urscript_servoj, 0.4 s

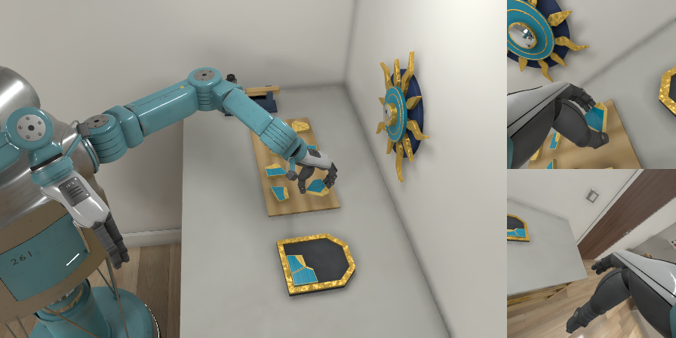R joints 147 3 -83 94 -81 97 -88, 404 66 319, 0 0 -100, 100 0 0, 96, tips 15 -12 123, 21 106 124, 4 106 125. L joints 109 91 -95 101 54 -83 77, 454 615 73, -1 0 -100, -41 -91 0, 54, tips 15 -12 125, 24 -81 125, 7 -81 125. Torso joints 212. Camera 947 -83 966, -52 49 -70, 71 71 -2
servoj([2.5706, 0.0466, -1.4497, 1.6436, -1.4221, 1.6861, -1.5279]) # right
rq_move(0) # right
set_thumb([0.015, -0.012, 0.123]) # right
set_index([0.021, 0.106, 0.124]) # right
set_middle([0.004, 0.106, 0.125]) # right
servoj([1.9013, 1.5882, -1.6518, 1.7550, 0.9454, -1.4551, 1.3431]) # left
rq_move(111) # left
set_thumb([0.015, -0.012, 0.125]) # left
set_index([0.024, -0.081, 0.125]) # left
set_middle([0.007, -0.081, 0.125]) # left
set_torso([0.212])

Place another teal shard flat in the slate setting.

servoj([1.8633, 1.5575, -1.6175, 1.6840, 1.1325, -1.1157, 0.7867]) # left
rq_move(150) # left
set_thumb([0.015, -0.019, 0.124]) # left
set_index([0.024, -0.080, 0.125]) # left
set_middle([0.007, -0.078, 0.124]) # left
